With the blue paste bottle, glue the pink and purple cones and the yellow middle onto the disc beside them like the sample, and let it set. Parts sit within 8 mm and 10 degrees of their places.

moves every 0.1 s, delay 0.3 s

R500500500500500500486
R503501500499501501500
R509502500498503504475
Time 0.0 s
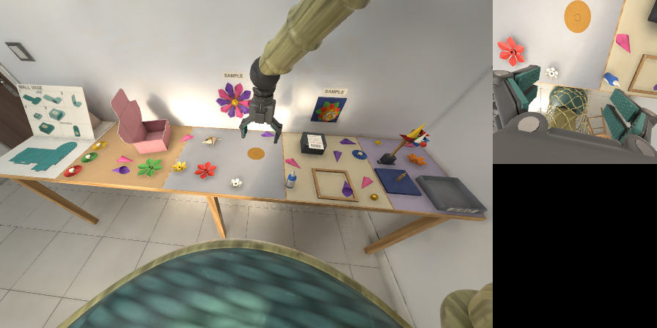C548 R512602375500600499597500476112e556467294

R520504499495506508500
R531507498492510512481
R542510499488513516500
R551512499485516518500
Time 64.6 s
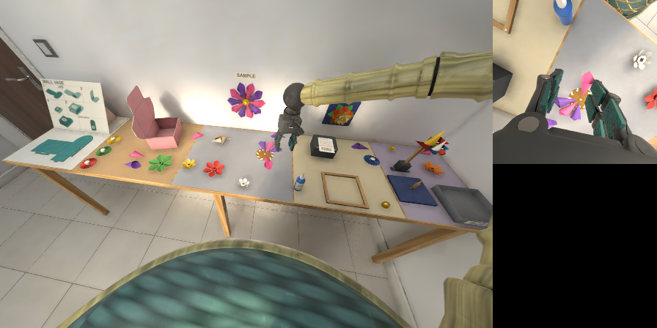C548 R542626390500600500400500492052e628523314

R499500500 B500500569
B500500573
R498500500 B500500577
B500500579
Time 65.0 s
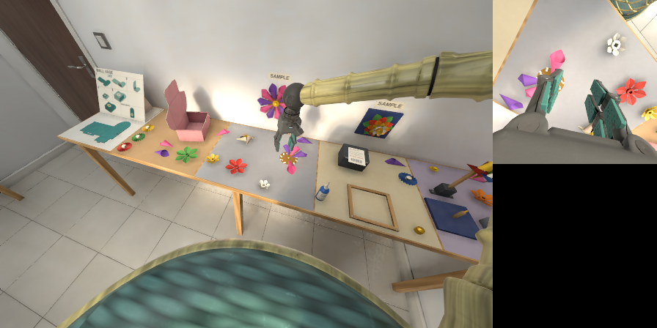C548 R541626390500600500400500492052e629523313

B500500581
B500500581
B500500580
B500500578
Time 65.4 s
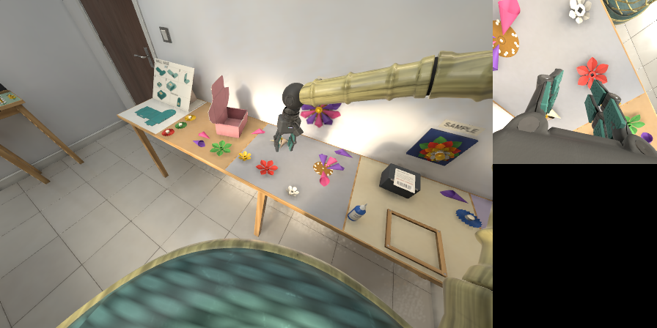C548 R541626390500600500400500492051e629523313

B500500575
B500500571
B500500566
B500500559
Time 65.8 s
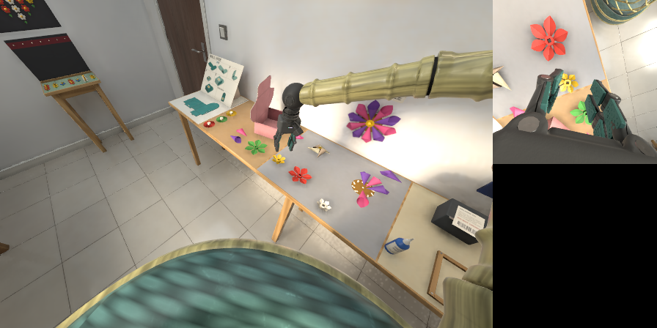C548 R541626390500600500400500492051e629523313

R501499499 B500500552
B500500544
R501500500 B500500536
R501500500 B500500527
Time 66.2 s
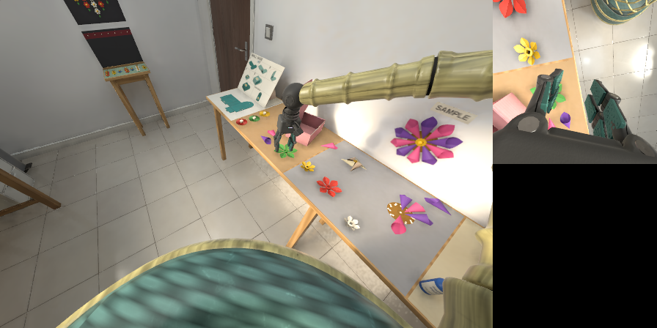C548 R541626390500600500400500492052e628523314

B500500517
R502499499 B500500508
B507500502
B520500500
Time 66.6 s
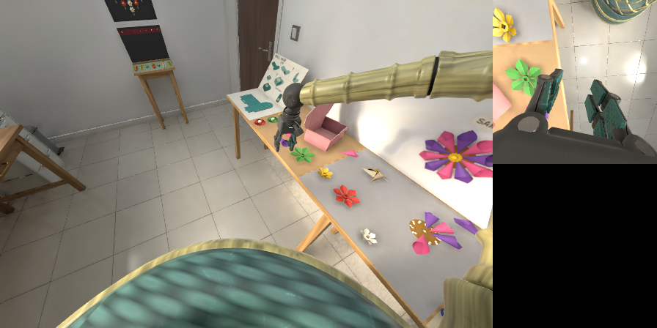C548 R542626390500600500400500492052e627523316

B534500499
B542500499
B542500500
R499499499 B534500500
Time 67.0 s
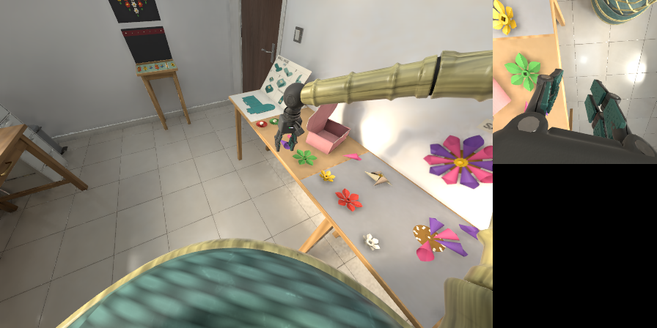C548 R542626390500600501400500492052e626523315

B521500500
B508500495
B501500481
R501498497 B499500463
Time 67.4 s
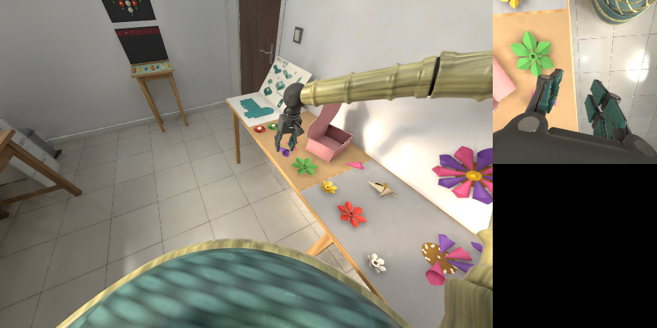C549 R542627390500600500400500492052e626523315

B500500451
B500500448
R500500500 B500500455
B499500471
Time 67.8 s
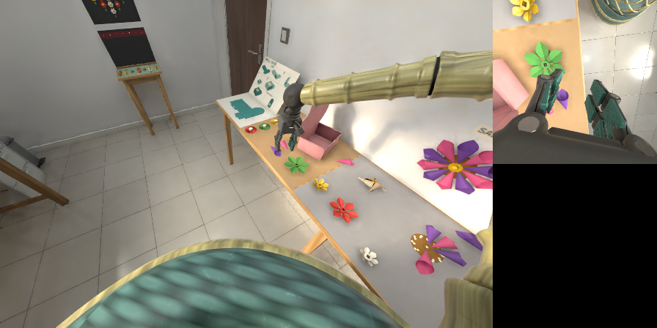C548 R542626390500600500400500492052e625523319

R498500500
R497500501
hold
hold
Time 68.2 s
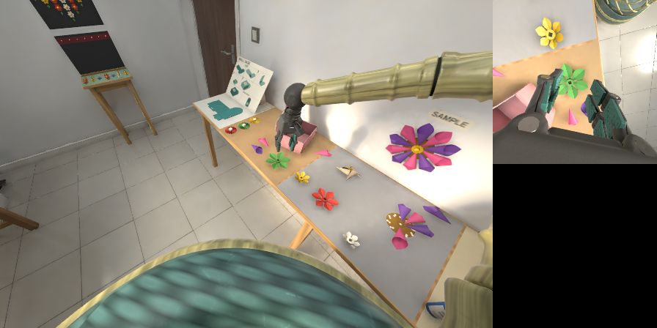C548 R542626390500600500400500492052e626523317

hold
R498500503500503500503
R494501506500507500506
R490502512500513500500
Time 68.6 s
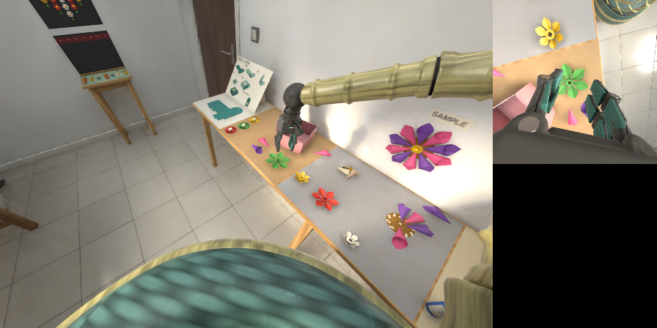C548 R542626390500600500400500492052e626523316

R486502517500520500503
R482501523500526500500e475499516
R478501526500530500500e470499518
R477501527500533500500e468498517
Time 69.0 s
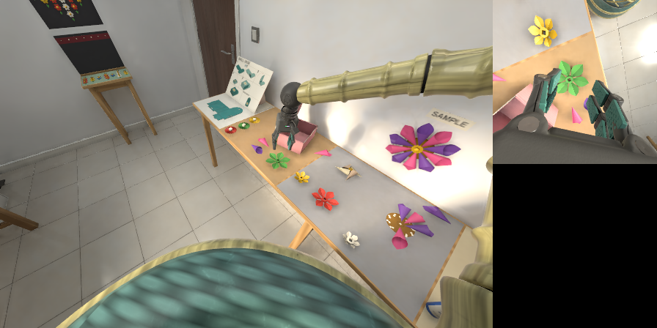C548 R539627394500600500400500507059e623522318

R477500527501534500500e467498516
R478501527501533500500
R479502526501533500500
R480503526501533500500
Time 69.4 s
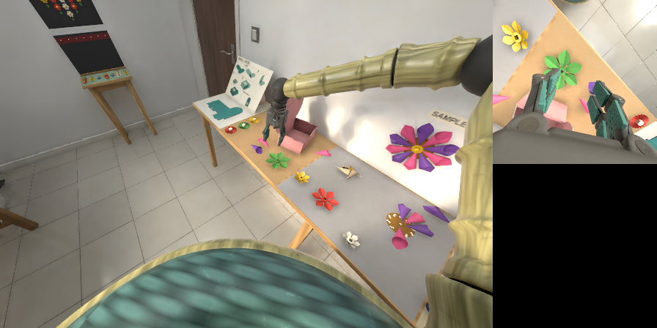C548 R530627405500600499414500551060e610521326

R481503526501533500500e468504514
R483505526500533501500
R485507526500534501500
R487508526501534500500
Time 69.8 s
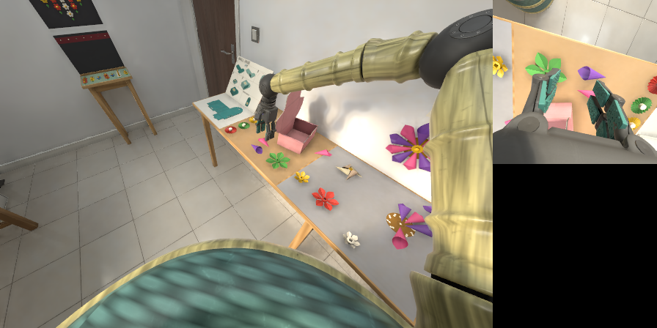C548 R521628416500600500449500586060e595521332

R489508525501533500500
R493510525501533500500e476513511
R498512526501533500500
R503514526500533500500
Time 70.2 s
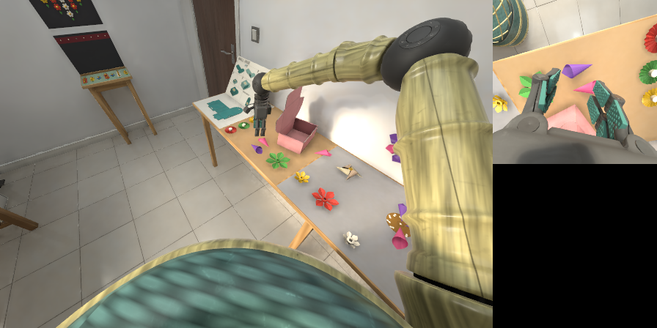C548 R514632428500600500498500600060e581524338

R506515526500533500500
R509516525501532500500
R511519522501529500500
R511521518501523500500e492523508
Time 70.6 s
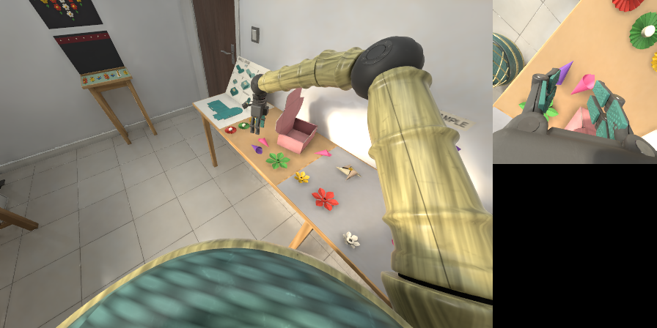C548 R514637439500600499547501588060e571531342

R508521513500517500500e495522506
R506517508500510500500e497515503
R503511503501504500500e498508503
R500505500e500503501
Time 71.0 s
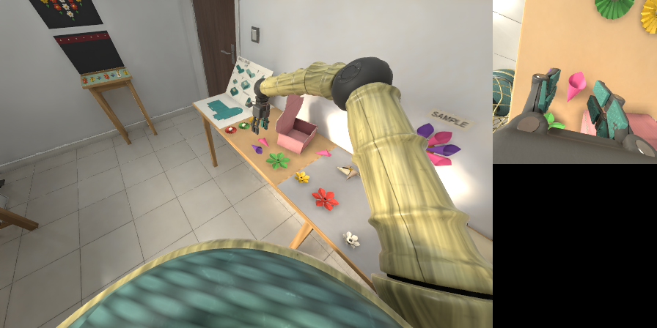C548 R518646448500600500578501563060e565541346

hold
hold
hold
hold
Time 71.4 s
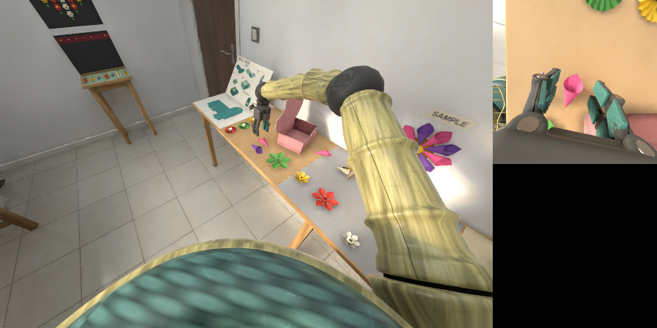C548 R519650450499600500582500558060e564545347

R501500499
hold
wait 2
R499505502500501499500
R499511503
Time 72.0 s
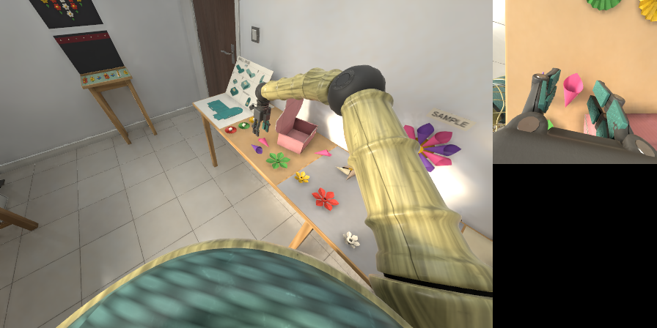C548 R520650449499600500581500558060e564545347

R498518503500501500500
R499520503500501500500
R500519501
R500516500
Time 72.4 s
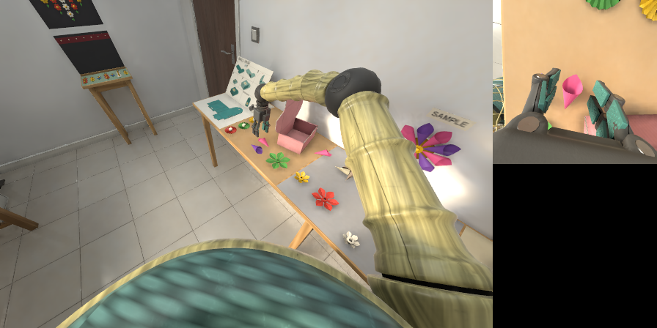C548 R519652450500600500582500557060e563547348

R500510500
R500507500
hold
hold
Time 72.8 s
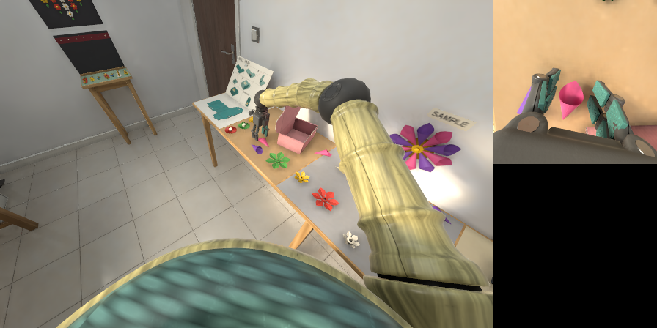C548 R519660451500600500582500557060e561553349

R500499499500500500483
hold
hold
hold
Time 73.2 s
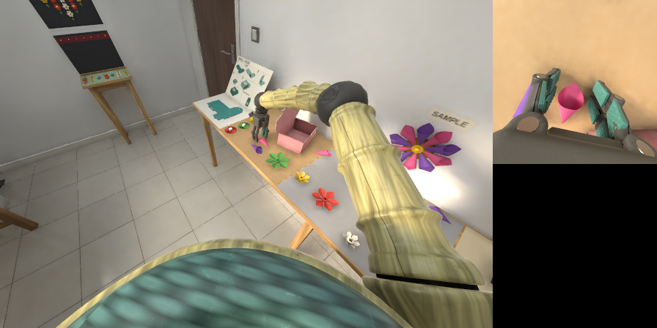C548 R519662451500600500582500557060e561554349

hold
hold
R500494500
R499487499
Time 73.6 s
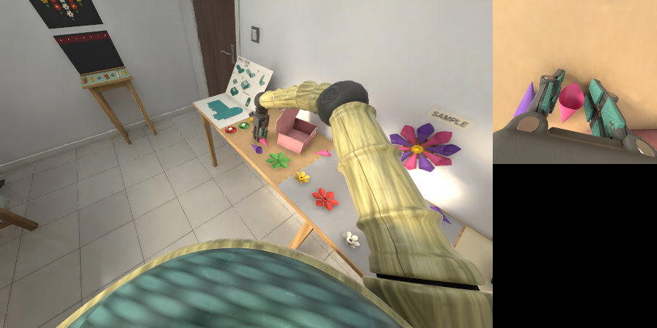C548 R519662451500600500582500557046e561554349

R495475496500502500500
R489466491500504500500e502473495
R479461482500507500500
R472462472500511500500
R478466460500516500500
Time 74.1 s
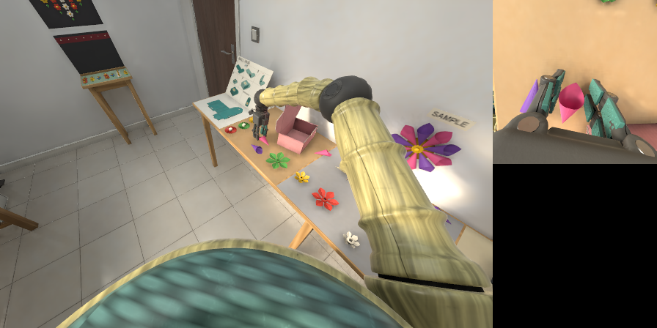C548 R518657450500600500583500556046e561549348

R491471451499520500500
R510478447499521501500e516445475
R523485447499521501500e523450473
R533490449499521501500e524455472
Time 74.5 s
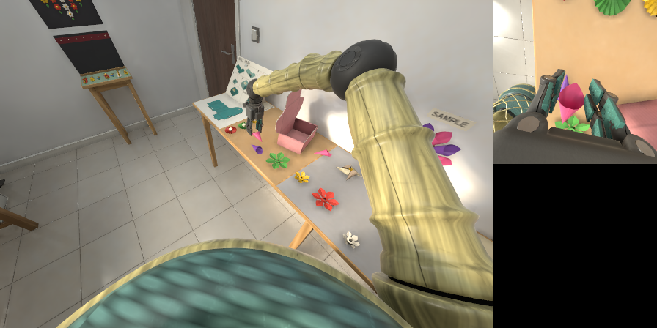C548 R509641438501600501591499541046e561529343

R537492451499520500500e522459472
R541494454499519500500
R543496455499519500500
R544498456499518500500
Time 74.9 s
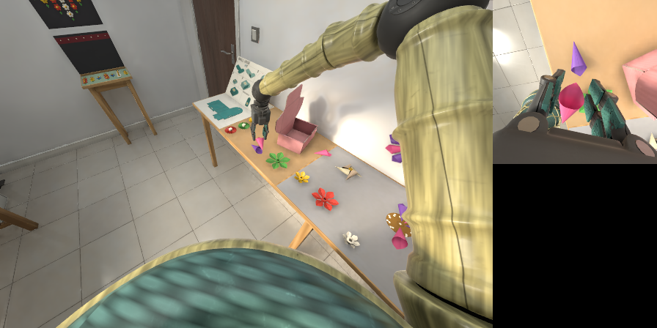C548 R517634416500600501599500511046e568506331

R545498457499518500500
R546498458499519500500e521476472
R546498458499518500500e521479472
R547499459499518500500e518480473
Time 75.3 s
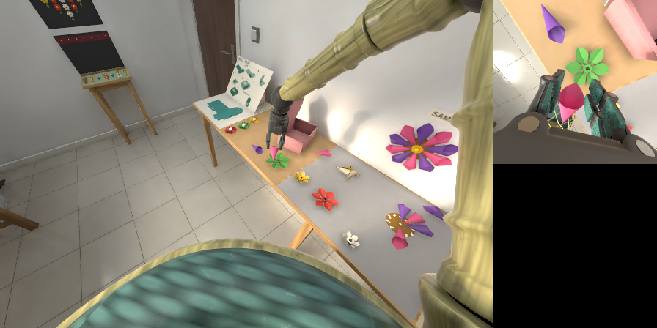C548 R535632396500600501599500483046e576491318

R547499459499518500500
R547500460499519500500
R547500460499519500500
R548500461499519500500
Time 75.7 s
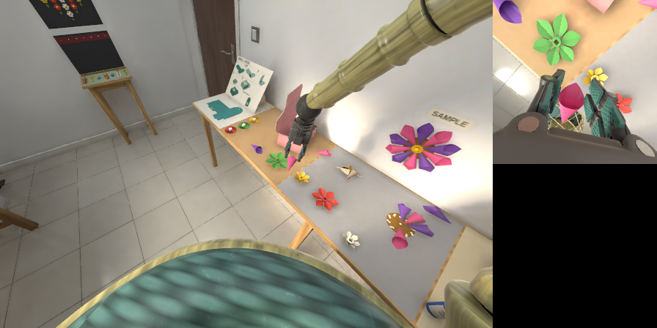C548 R555631378500600501590500457046e585480306

R548500461499519499500e516488475
R548501461499519499500e515489476
R549502462499519500500e514491477
R549502462499520500500e514492477
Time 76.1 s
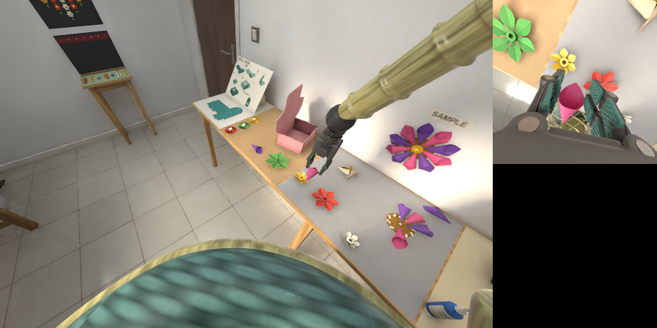C548 R576631361499600501574501433046e592473294

R549502463500521499500e515493478
R549502463500521499500
R550503463499522499500
R551504464499523499500
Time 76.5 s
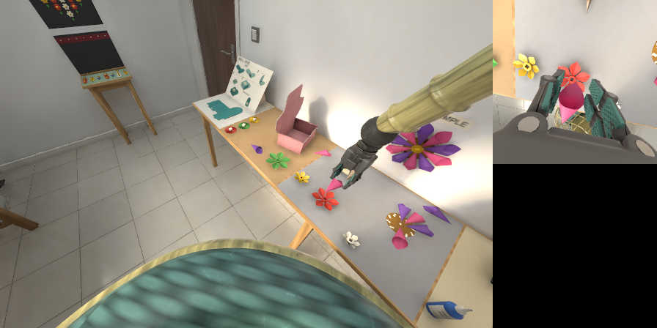C548 R597631344499600500552501414046e599469283

R551505465499523499500
R551506465499524499500e519503484
R552507466499526499500e521505485
R552509467500527500500e519506489
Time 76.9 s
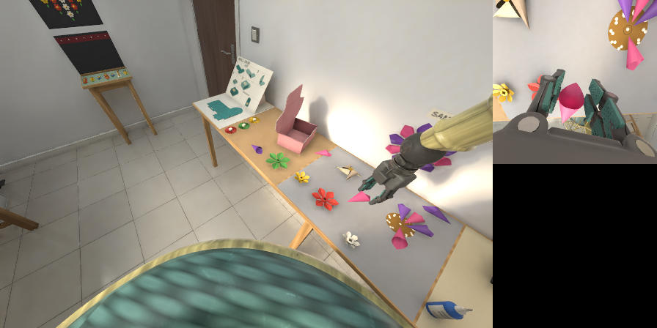C548 R619632328500600501521501402046e607468273

R552511468500528499500e519508493
R553513470499530499500
R553515471499532499500
R550518473499532499500
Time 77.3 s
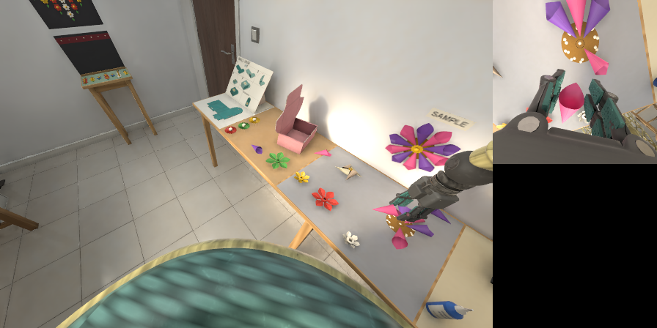C548 R640635313499600501482500402046e617469266

R546520477500530499500
R537521483500525499500
R527521488499518499500
R516517493499511499500
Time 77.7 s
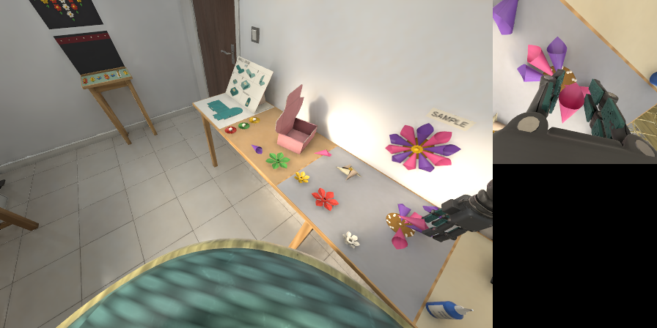C548 R662642301499600500440500420046e627475264

R507511498500505499500
R501505499
hold
hold
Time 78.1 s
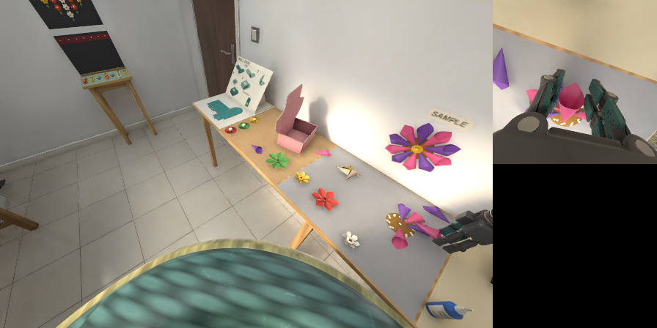C548 R675651295500600500420500441046e635483266

R500499500500500500500
hold
R498502498500501500500
R496504497500502500500
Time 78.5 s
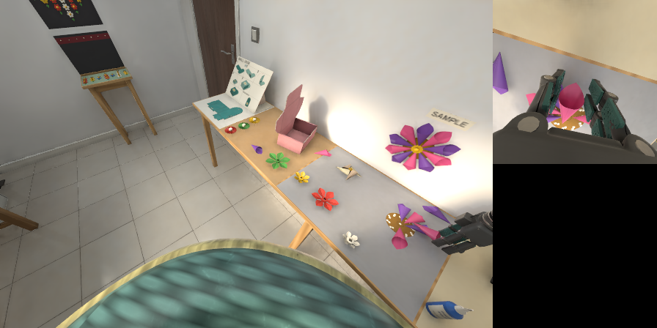C548 R675652295500600500419500441046e636484267

R495507495500503500500
R495509494500504500500
R496512495500503500500
R497513497
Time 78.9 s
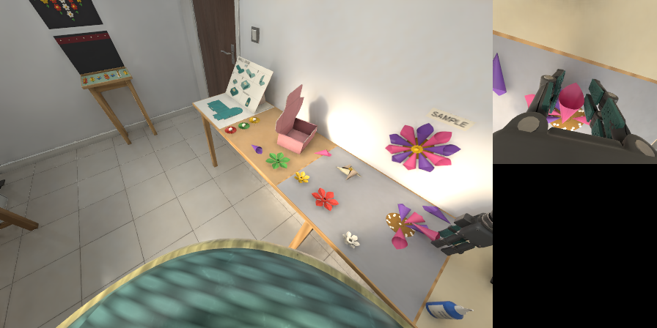C548 R675653294500600500418500443046e636484267

R499512499500501500500
R499510500
R499506500
R500503500
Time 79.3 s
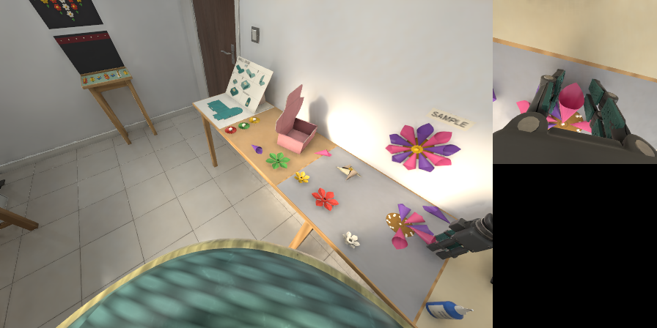C548 R673658292500600500416500446046e639487269

R500501500
R500501500500500500505
hold
hold
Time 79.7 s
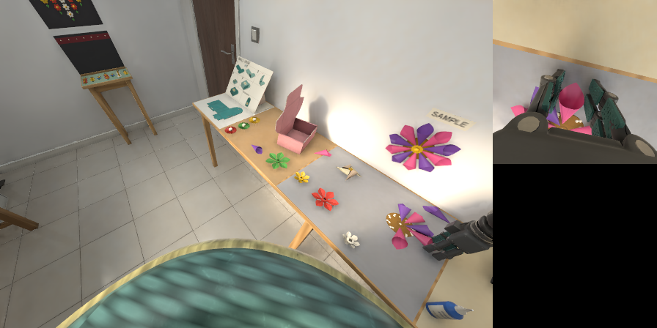C548 R673661292500600500415500447046e640490270

hold
hold
hold
hold
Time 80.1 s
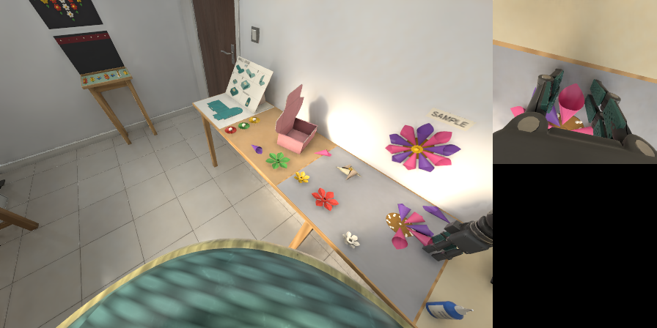C548 R673662292500600500415500447051e640490270

R499493500e498495495
R500485501e493489492
R503472504501500499500e486481490
R507463510501499498503e480477490
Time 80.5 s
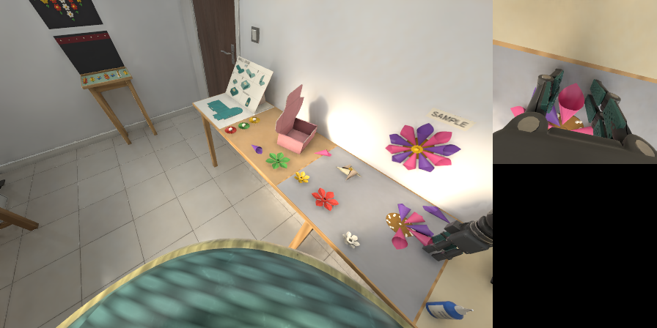C548 R673662292500600500415500447051e640490270

R517462524502499497500e481481495
R526468538503498495506e486490503
R531479549505497493500
R530489555506496491503
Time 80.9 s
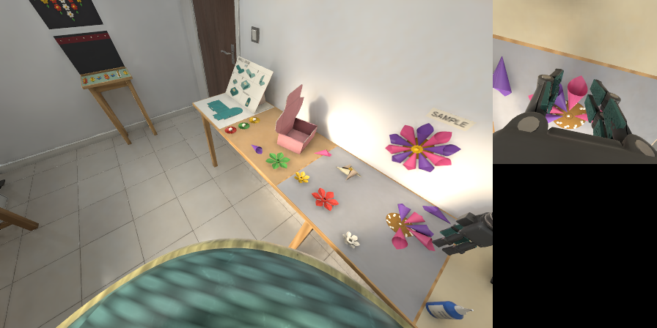C548 R676649295502600502416502446053e635482266

R526499556505497492500
R521507555504498494500
R515514543503498496500
R510517528
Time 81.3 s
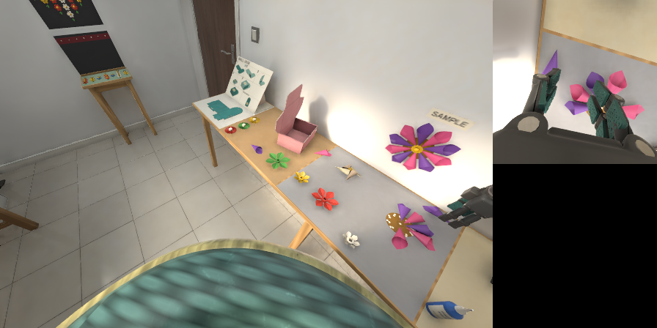C548 R688641317512599509419515443060e631481271

R506514513
R502510505501500499500
R500505501
hold
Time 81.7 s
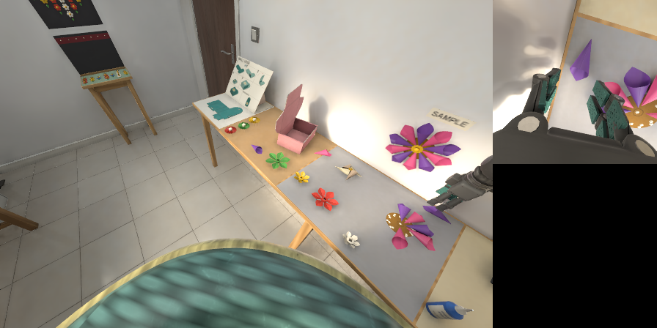C548 R694647333516598512421520441060e632490282

hold
hold
R500500500
R500503499
R499508498500501500500
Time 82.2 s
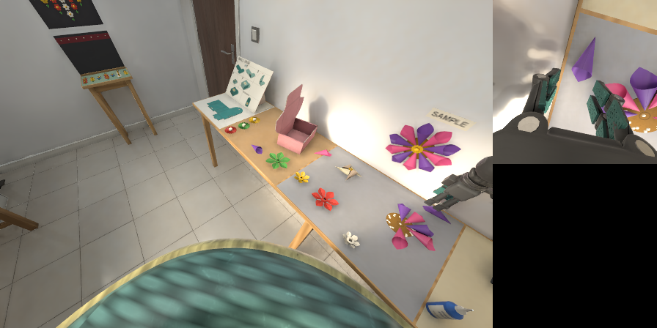C548 R695649334517598512422521442060e633492284

R499514498500502500500
R500519499
R501520500
R501517501
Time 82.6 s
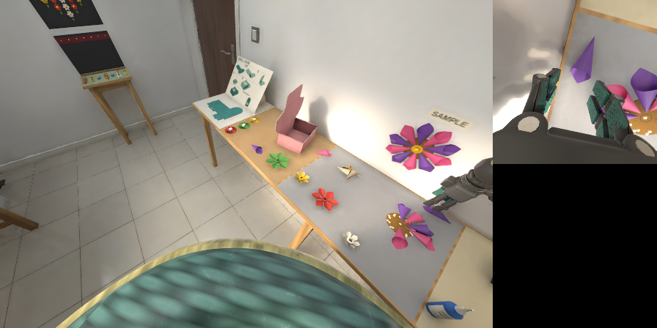C548 R695651333517598512421521442060e634493285

R501512501
R501507501
R500504500
R500501500
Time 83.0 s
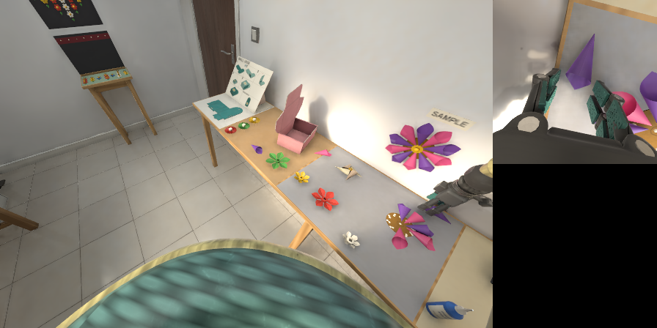C548 R695660333517598512421521443060e637499288

hold
hold
R499499500500500500483
hold
hold
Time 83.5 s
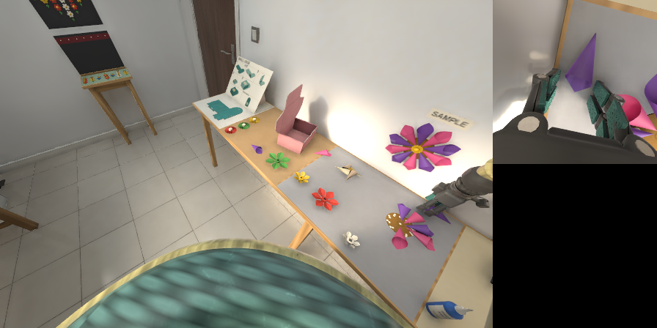C548 R696661334517598512421521443060e638501289

hold
hold
hold
R499494499e500496495
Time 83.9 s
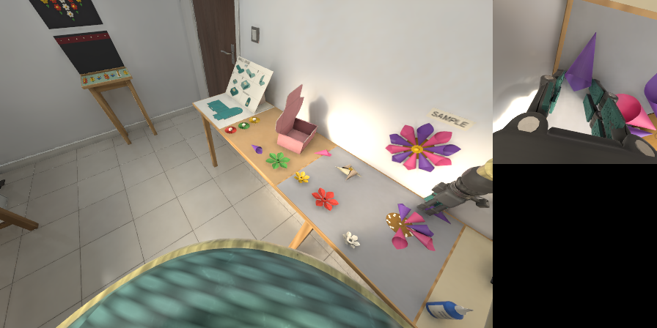C548 R696661334517598512421521443045e638501289

R496486498e496489492
R490475495
R482466493
R467463489
R454466486
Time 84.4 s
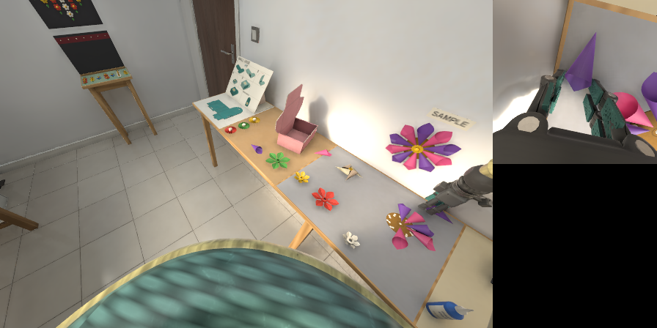C548 R695659333517598512421521443045e637499287

R446471488
R442477493
R439486503500499501500
R439495512500498501500
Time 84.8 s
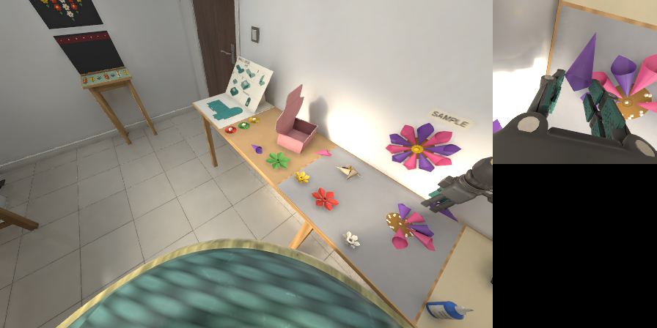C548 R683644329517598513421521443045e625484282

R443508516
R449519516499499501500
R463526513
R477527508
